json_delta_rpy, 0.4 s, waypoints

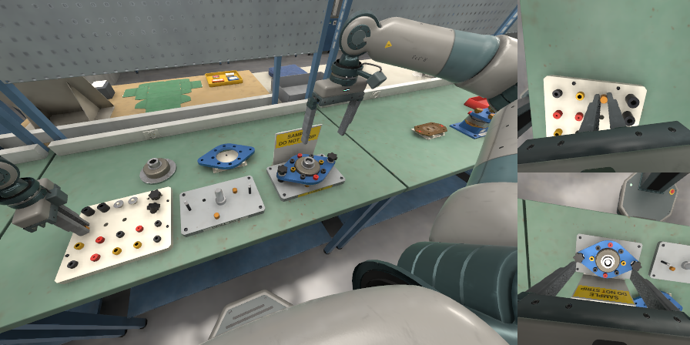R 500 -377 195, 0 0 -100, 0 100 0, 128. L 525 414 16, 0 0 -100, 97 26 0, 16. Base. Camera 129 -26 527, 63 -22 -74, -33 -95 0

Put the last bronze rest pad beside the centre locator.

{"right": {"position": {"x": -0.2, "y": 0.3, "z": 0.2}}, "left": {"position": {"x": -1.1, "y": -43.3, "z": 39.9}, "grip": 0.00}, "base": {"forward": 0.0, "left": -0.1, "turn_left": 0.0}}
